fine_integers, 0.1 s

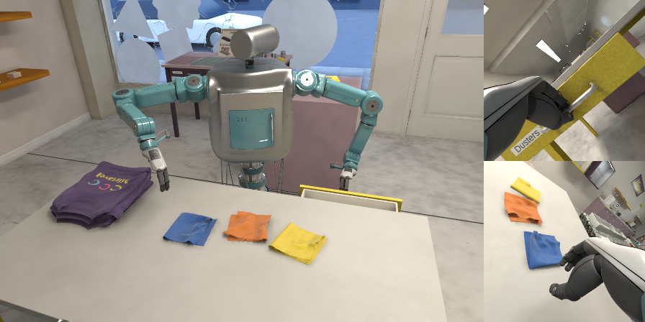R 472 -350 937, 0 0 -100, 91 41 0, 40, tips 15 19 124, 22 74 125, 4 74 125. L 296 390 721, 58 -22 -79, -73 28 -62, 0, tips 15 -41 123, 21 -51 124, 4 -50 124. Base. Camera 1570 -64 1618, -88 1 -48, 3 100 -4
47179,-35034,93672,-17061,-26347,1,3984,1544,1940,12392,2159,7442,12515,388,7406,12528,29579,38970,72140,-15094,21942,-7599,0,1542,-4085,12336,2144,-5134,12437,419,-5028,12381,0,0,0

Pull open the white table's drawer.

47148,-35074,93706,-17063,-26350,-9,3996,1559,1911,12394,2155,7408,12511,393,7332,12521,27717,39666,72390,-15089,21956,-7556,0,1924,-7085,10803,1879,-3216,11473,471,-4322,11979,-2,-6,-2
